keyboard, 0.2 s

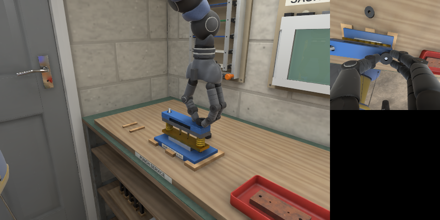R 107 248 624, 0 100 0, 70 0 -72, 24, tips 0 -23 176, 15 22 178, -15 25 178. Camera 1170, -1 34 94, 100 2 0

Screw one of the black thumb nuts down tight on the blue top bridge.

> d1 w1 e22 x15 thumb 0 2 -1 index 0 -1 0 middle 0 -2 0
